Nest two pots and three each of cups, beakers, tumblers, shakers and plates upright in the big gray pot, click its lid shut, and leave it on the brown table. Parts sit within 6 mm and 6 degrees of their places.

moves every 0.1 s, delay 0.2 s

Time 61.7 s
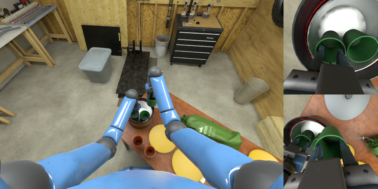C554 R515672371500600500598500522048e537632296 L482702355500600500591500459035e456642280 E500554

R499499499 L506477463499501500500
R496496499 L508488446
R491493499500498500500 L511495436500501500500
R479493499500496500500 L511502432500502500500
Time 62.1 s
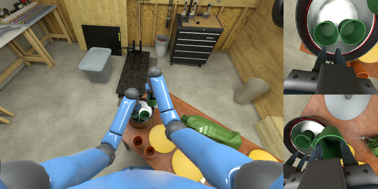C554 R515672371500600500598500522048e536632296 L484689345500600501591500458024e455645273 E500554

R468496500500494500500 L511508433
R463500501500493500500 L509516442499501500500
R465503501500493501500 L507522455
R476505501500495501500 L504522472
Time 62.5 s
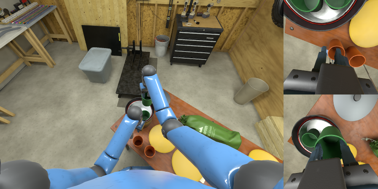C554 R504670371500600500596500528048e532630298 L489691317500600501590501456024e449650252 E500554

R488506500500497500500 L502518488
R495504500 L501510496
L501503499
hold
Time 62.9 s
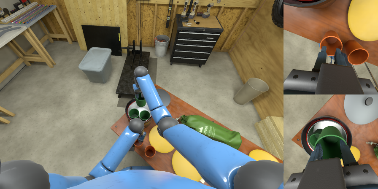C554 R495672371500600500594500535048e528628299 L491699306500600501590500456024e444650243 E500554

hold
R500507500 L500503500
R501515500 L500507499
R501526500 L500509499
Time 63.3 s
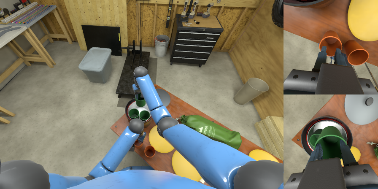C554 R495674371500600500594500535048e527628299 L491700306500600500590500456024e443650243 E500554

R501536500501500501500 L500510500
R500541500 L500511500
R500542500 L500512500
R500541500 L500512499
